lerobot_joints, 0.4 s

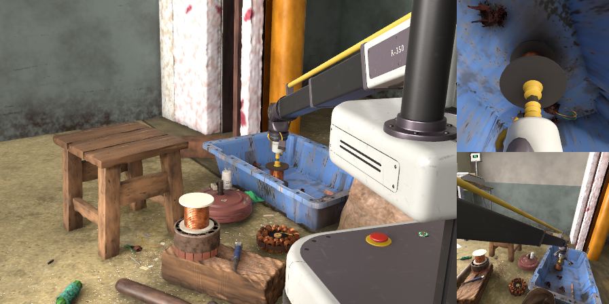R joints 5 69 318 295 0 -69 -5, 1067 -82 92, 0 0 -100, 0 100 0, 0. Torso joints 176. Camera -623 593 737, 91 -27 -31, -28 -96 1
{"j1.pos": 4.6, "j2.pos": 69.1, "j3.pos": 317.8, "j4.pos": 294.9, "j5.pos": -0.1, "j6.pos": -69.1, "j7.pos": -4.6, "grip.pos": 0, "t1.pos": 176.1}

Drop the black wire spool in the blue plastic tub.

{"j1.pos": 4.6, "j2.pos": 68.3, "j3.pos": 317.8, "j4.pos": 300.4, "j5.pos": -0.1, "j6.pos": -68.4, "j7.pos": -4.6, "grip.pos": 100, "t1.pos": 176.2}
